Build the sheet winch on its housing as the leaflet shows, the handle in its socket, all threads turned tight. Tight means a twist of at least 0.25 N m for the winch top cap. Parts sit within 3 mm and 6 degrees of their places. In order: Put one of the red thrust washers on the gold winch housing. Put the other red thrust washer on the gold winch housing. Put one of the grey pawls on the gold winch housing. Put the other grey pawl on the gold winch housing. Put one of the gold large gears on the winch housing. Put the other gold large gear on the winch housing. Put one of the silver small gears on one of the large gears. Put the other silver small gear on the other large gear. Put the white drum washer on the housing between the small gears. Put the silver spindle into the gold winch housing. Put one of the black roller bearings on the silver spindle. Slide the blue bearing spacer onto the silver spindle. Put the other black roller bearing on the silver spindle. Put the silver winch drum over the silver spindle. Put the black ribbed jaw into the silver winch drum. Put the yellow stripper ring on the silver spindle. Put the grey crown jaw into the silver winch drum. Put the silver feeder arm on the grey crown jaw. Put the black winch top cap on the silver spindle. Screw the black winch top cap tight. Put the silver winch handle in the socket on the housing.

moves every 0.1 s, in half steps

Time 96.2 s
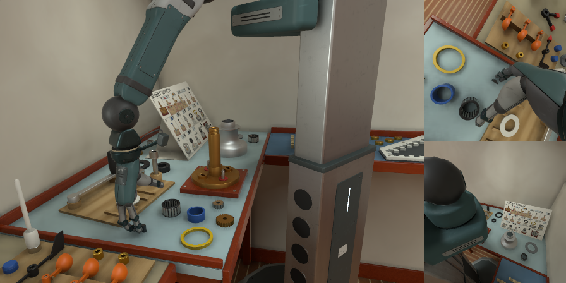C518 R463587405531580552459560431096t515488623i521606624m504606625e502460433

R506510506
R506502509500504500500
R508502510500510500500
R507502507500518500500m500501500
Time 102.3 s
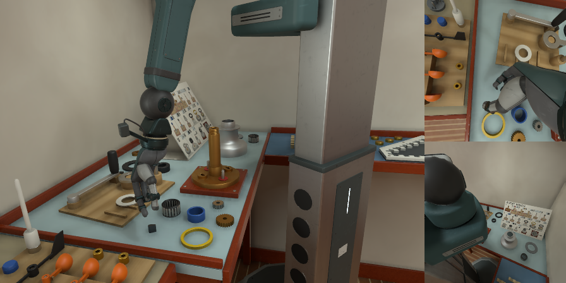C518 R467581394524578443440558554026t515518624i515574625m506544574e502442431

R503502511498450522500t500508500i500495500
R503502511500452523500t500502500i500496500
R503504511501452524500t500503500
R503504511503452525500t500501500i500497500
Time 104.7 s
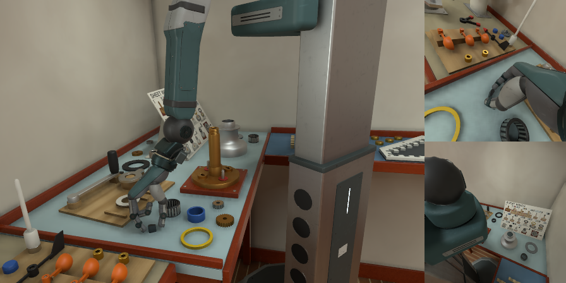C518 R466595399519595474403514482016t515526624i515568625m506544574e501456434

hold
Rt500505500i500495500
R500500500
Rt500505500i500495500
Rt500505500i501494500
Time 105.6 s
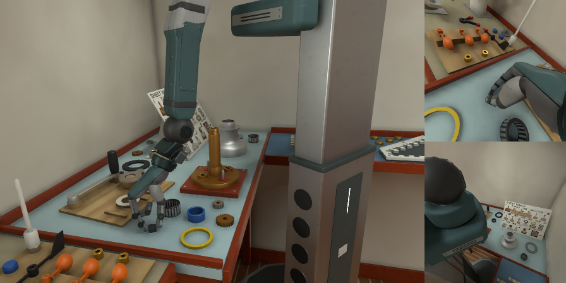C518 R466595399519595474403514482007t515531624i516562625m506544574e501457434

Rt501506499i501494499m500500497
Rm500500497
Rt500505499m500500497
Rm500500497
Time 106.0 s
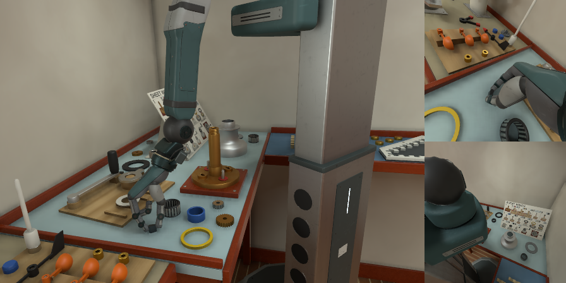C518 R466595399519595474403514482006t515532624i516561626m506544570e501457434

hold
Rm500500497
hold
R500498500
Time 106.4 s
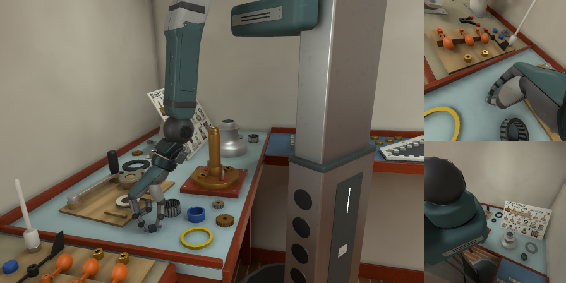C518 R466595399519595474403514482006t515532624i516561626m506544566e501457434

R502486501
R500470504
R497460512500502500500
R494456525500504500500t501505499i500496499
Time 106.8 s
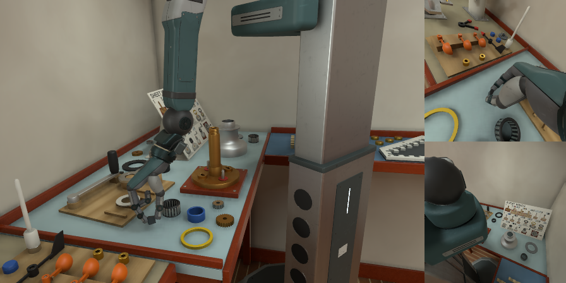C518 R465589400518595474402514483006t515532624i516561626m506544566e500451434

R490450550501510498500t501504499m500500501
R488446577501516498500
R485442604501522498500
R485444620501524498500m500500501
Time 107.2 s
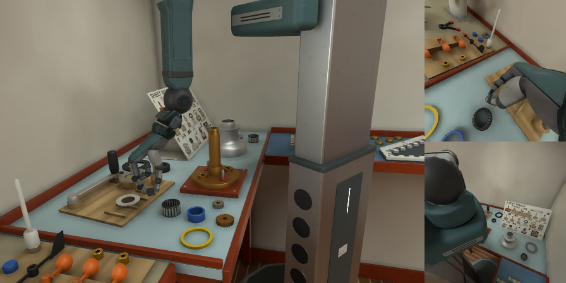C518 R462577418515595472401515495006t515532624i515561626m506544567e495439441

R487444628501526498500
R490446630500528500500
R491446633500530500500t501505499i501495498
R494446632502530501500i501494498
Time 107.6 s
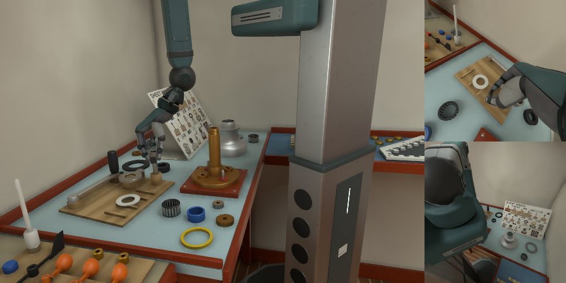C518 R460566444509595470402515516006t516532624i516561626m506544568e489426458

R496446636501532503500m500500499
R499450635501532503500
R499452635501534503500
R500454637500534504500
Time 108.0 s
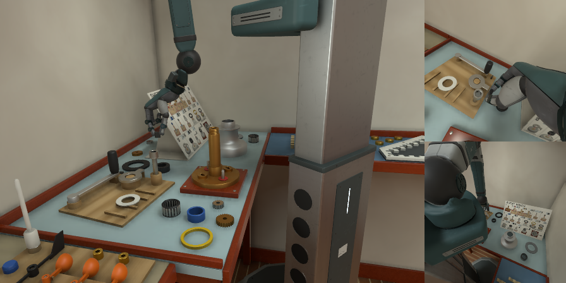C518 R460555471500595468408512538006t516532624i516561625m506544567e488415477

R504456639501534506500
R507458641501534506500
R510460640501534506500
R514464640503536507500
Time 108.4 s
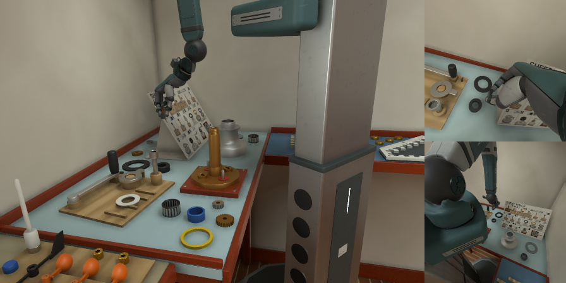C518 R461546499488595471420509560006t516532624i516561625m506544567e492408497

R519466641503536507500
R523470641503536507500
R529472640504534505500
R536476640504534505500
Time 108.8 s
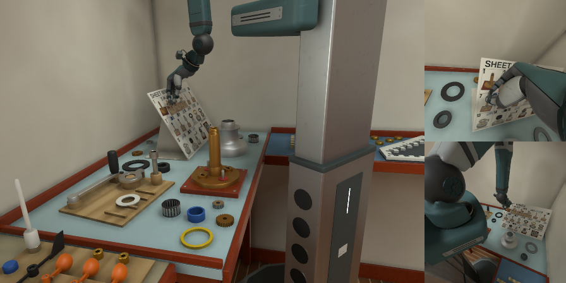C518 R466540527477595477437504578006t516532625i516561625m506544567e501402515

R542480634504534505500
R543484625504530505500
R534488596503524502500
R526494565503516502500
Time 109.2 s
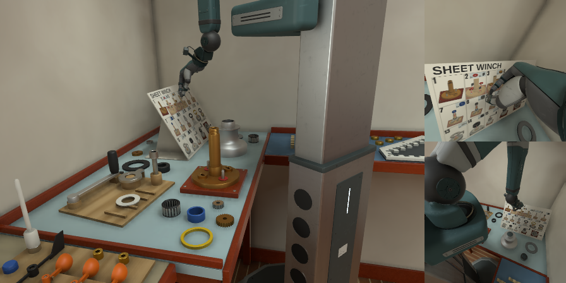C518 R473537549471594483454501589006t516532624i516561625m506544567e510400528

R514498534
Rt500504499i500497499
hold
Rm500500501
R502500501
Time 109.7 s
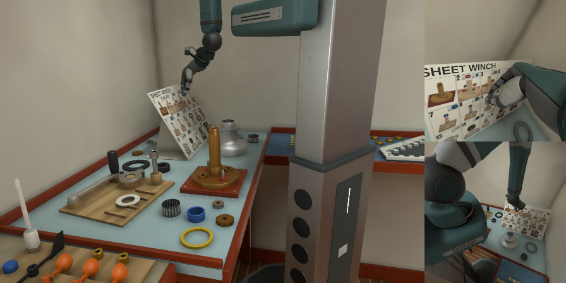C518 R474537552470594485455500590006t516532624i515561625m506544567e512400530

B494500500
B483500500
B469500500
B458500500
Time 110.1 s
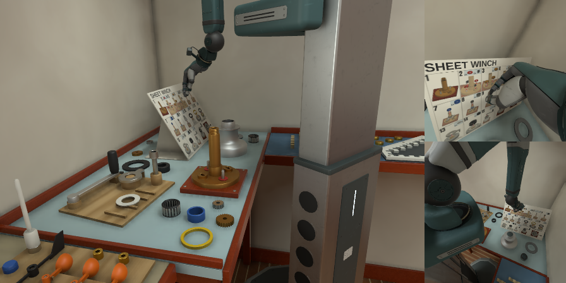C518 R477537547470594485456501590006t516532624i515561625m507544568e516400525

B448500500
B440500500
B435500501
B433500501
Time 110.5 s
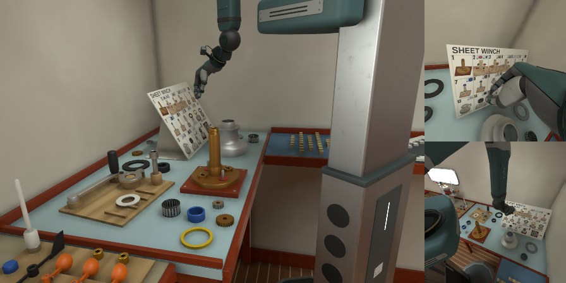C518 R492537527470594485455500590006t516532624i515561625m507544568e530400506

B434500500
B436500500
B441500500
B449500500
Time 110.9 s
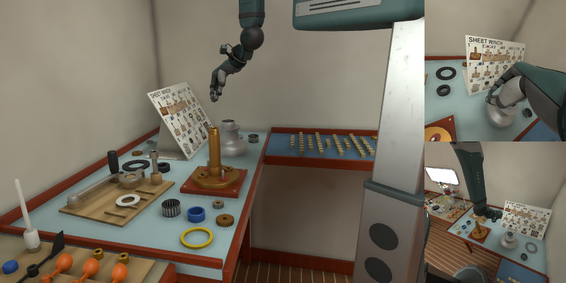C518 R507536505470594485455500589006t516532624i515561625m507544568e545400484

B458500500
B469500500
B482500500
B494500502
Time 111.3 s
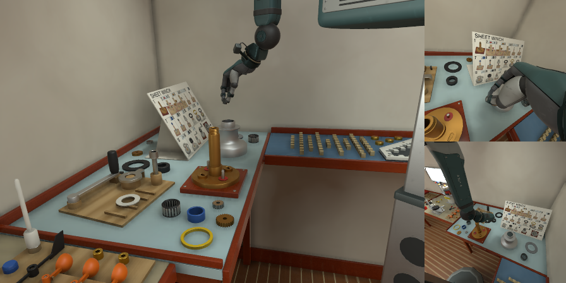C518 R516536494470594485455500590006t516532624i515561625m507544568e553400473

B500500508
B501500517
B500500528
B500500538
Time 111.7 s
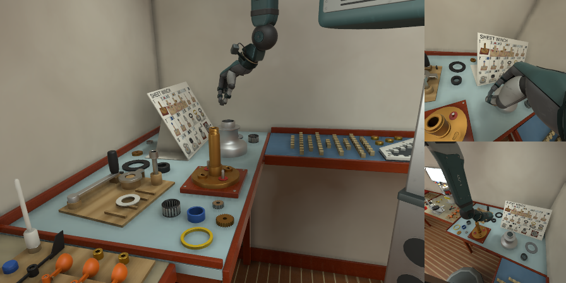C518 R512537490471594484452500587006t516532624i515561625m507544568e551400470

R499498497 B500500548
B500500556
B500500563
R501500498 B500500569
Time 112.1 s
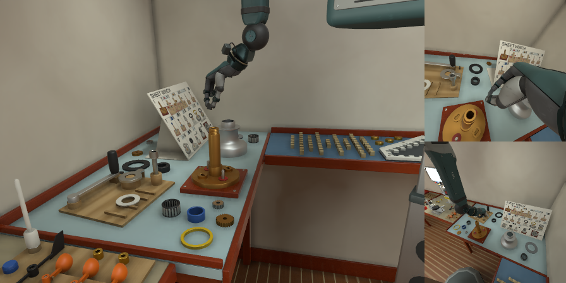C518 R501537471474594479438500579006t516532624i515561625m507544568e543400458

B500500575
B500500579
B500500582
B500500583
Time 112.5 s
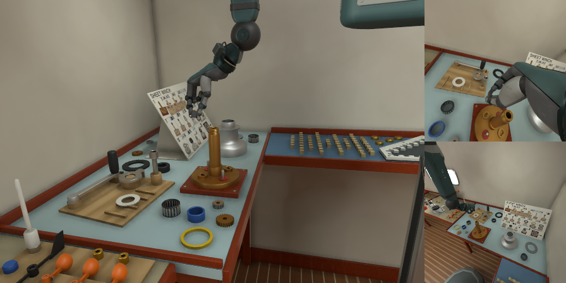C518 R491537443479594474422500563006t516532624i515561625m507544568e534400440

R501498498 B500500584
B500500583
B500500581
R500500500 B500500577
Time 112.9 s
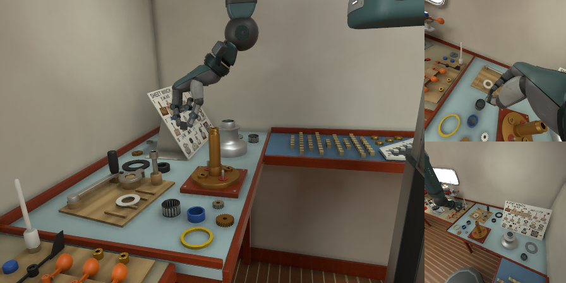C518 R488536411486594469409500542006t516532624i515561625m507544568e531400418

B500500571
B500500565
B500500557
B500500549
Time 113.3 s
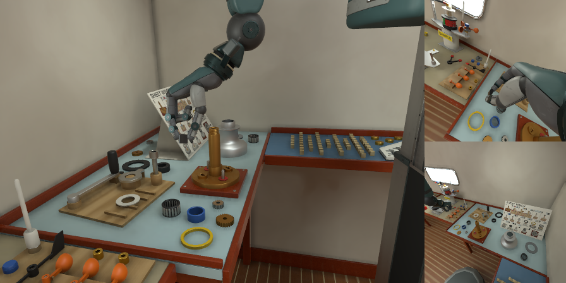C518 R490537386492594467403500524006t516532624i515561625m507544568e531400401

R499500502 B500500541
B500500531
B500500520
B500500510
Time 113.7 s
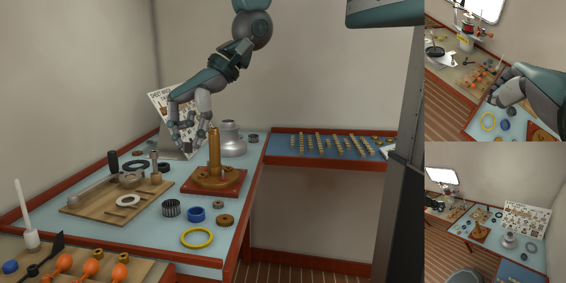C518 R494537374495594467401500515006t516532624i515561625m507544568e533400393

R501500503
hold
hold
hold
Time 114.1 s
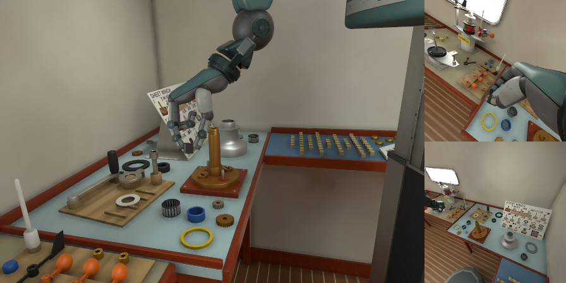C518 R494537374495594467401500514006t516532624i515561625m507544568e533400393

R498500518499504502500
R497500543499510502500
R500500580500518504500
R504502611499526506500
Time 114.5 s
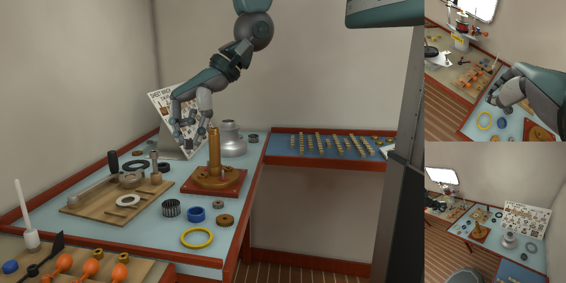C518 R493537382492594467402499521006t516532624i515561625m507544568e531401398

R514506629499532509500
R524510632499534509500
R535514634500534507500
R543518632502536508500
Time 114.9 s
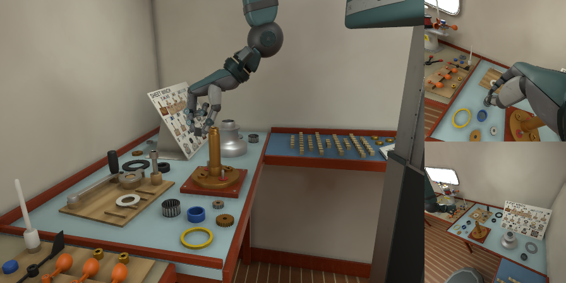C518 R498538408479593470410494544006t516532624i515561625m507544568e528405415

R552522629502536508500i501495499
R558526627503538507500t500505499
R560534624502538504500i501494499m500500499
R560542619502538504500
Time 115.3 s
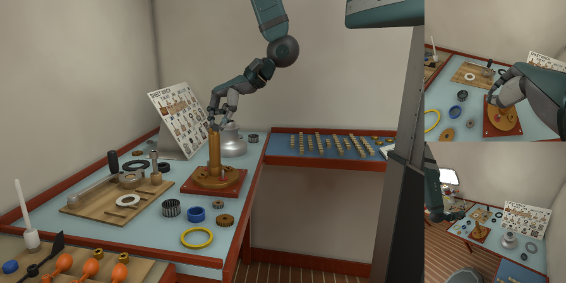C518 R508544434467592478425489565006t515532624i516561626m507544568e527414436

R556554615504536505500
R547568611503534502500
R530586603502530501500
R514600591502524501500
